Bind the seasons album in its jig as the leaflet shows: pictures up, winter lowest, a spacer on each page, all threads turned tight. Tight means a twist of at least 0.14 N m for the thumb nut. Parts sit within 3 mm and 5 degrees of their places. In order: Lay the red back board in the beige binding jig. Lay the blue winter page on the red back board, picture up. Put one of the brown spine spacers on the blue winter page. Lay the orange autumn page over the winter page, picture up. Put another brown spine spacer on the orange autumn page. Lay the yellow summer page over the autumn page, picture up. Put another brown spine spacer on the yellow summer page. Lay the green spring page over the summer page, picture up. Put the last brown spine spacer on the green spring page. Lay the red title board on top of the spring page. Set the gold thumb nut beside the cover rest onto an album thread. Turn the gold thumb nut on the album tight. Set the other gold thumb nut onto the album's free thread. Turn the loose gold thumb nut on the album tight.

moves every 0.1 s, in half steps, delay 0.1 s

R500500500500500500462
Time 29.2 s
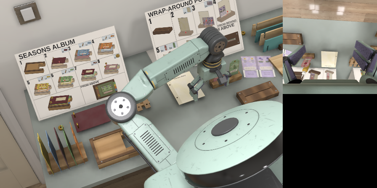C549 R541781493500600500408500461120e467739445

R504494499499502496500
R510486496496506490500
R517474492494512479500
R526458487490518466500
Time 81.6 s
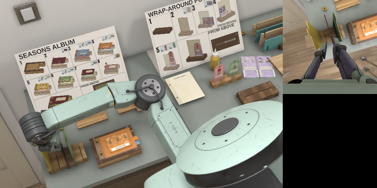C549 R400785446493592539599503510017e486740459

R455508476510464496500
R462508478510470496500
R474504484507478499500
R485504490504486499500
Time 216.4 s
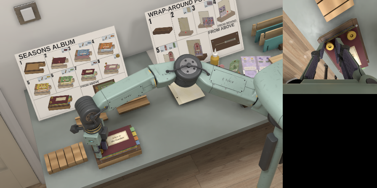C549 R437816459500600500496500600028e520754494

R500500500500384500500
R500500500500384500500e501502501
R500500500500386500500
R500500500500382500500
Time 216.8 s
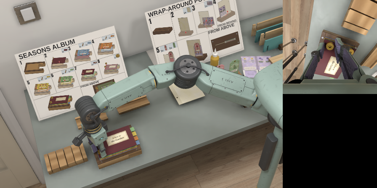C549 R437816459500600500423500564028e520755495

R500500500500384500500
R500502500500384500500
R500500500501382501500
R500500500501386501500
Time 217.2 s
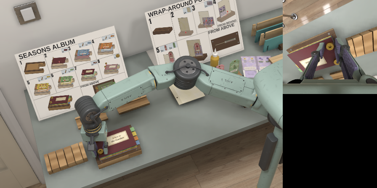C549 R437816459500600500401500484028e520757495

R500500500500384500500
R500500500500384500500
R499500501500384500500
R499500501500386500500
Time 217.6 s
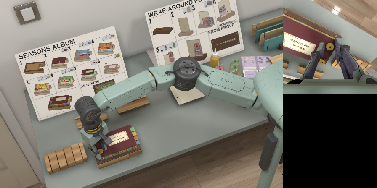C549 R437816459500600500446499416028e519759496

R500500500501390499472
R501500499500430500500
R500500500500472500500
hold
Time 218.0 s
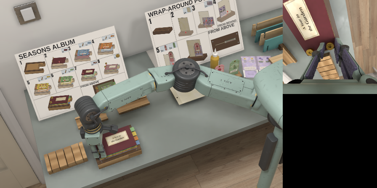C549 R437816459500600500505500400021e519760496

hold
hold
hold
hold
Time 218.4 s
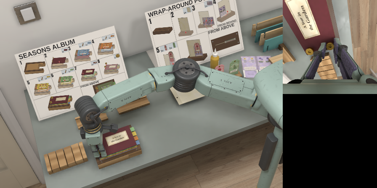C549 R437816459500600500506500400020e519760495

R500502500500550500500
R500502500500598500500
R500502500500618500500
R500502500500620500500
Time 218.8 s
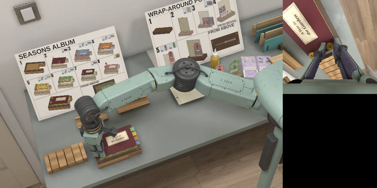C549 R437816459500600500461500408020e519759495

R500500500500620500500
R500500500500618500500
R500500500500620500500e503484497
R500500500500620500500
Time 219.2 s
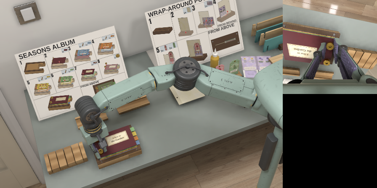C549 R437816459500600500405500470020e520757495

R500500500500622500500
R500500500500620500500
R500500500500622500500
R500500500500622500500
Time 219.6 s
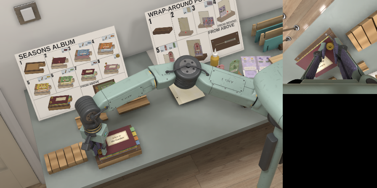C549 R437816459500600500416500554020e520755495

R500500500500620500500
R500500500500622500500
R500500500500618500500
R500500500500622500500
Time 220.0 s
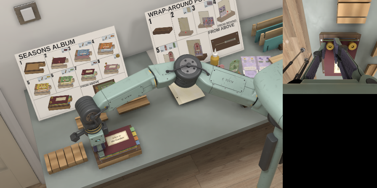C549 R437816459500600500487500599020e520753494

R500500500500622500500
R500500500500622500500
R500500500499622499500e502484490
R500500500499622499500
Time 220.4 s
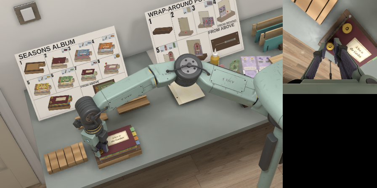C549 R436816459500600500568500573020e520750493

R501500499500620500500
R501500499501624499500
R500500500500624500500
R501500499500612500500
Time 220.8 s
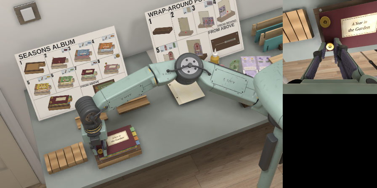C549 R436816459500600500600500495021e521748491

R500500500500574500500
R500500500499528499500
hold
R500500500500502500500
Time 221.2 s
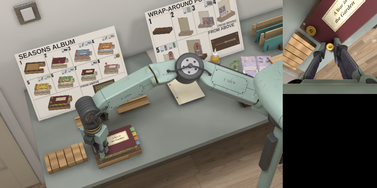C549 R436816459500600500589500454020e521747490

hold
hold
R500500500500500500516
hold
hold
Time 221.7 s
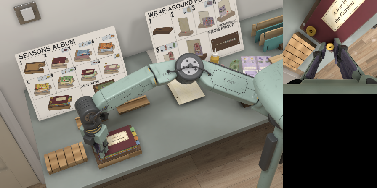C549 R436816459500600500589500454025e521747490

hold
hold
R500500500
R500498500
R500486500
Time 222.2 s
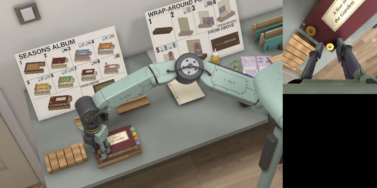C549 R436816459500600500588500453036e521747490

R500470500500500500524
R500442500
R500418500
R500400500e506474483
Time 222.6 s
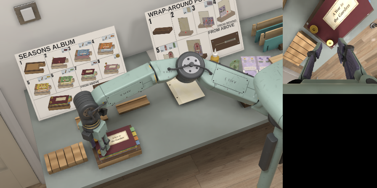C549 R436805459500600500588500453051e522743489

R501400499e502478479
R500418500
R500444500
R500472500
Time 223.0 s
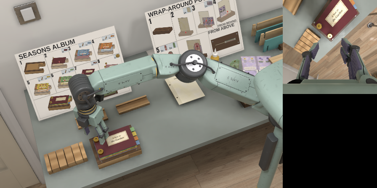C549 R437788459500600500588500453060e522739485

hold
hold
hold
hold
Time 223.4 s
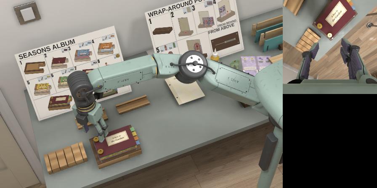C549 R437786459500600500588500453060e522738484

hold
hold
hold
hold
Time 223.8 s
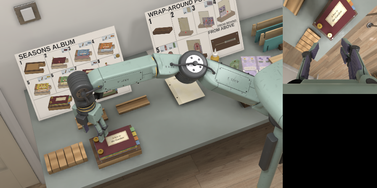C549 R437786459500600500588500453060e522738484

hold
hold
hold
hold
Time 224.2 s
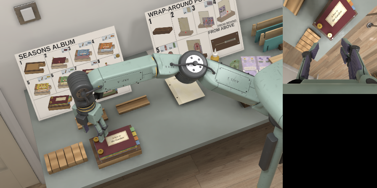C549 R437786459500600500588500453060e522738484

done
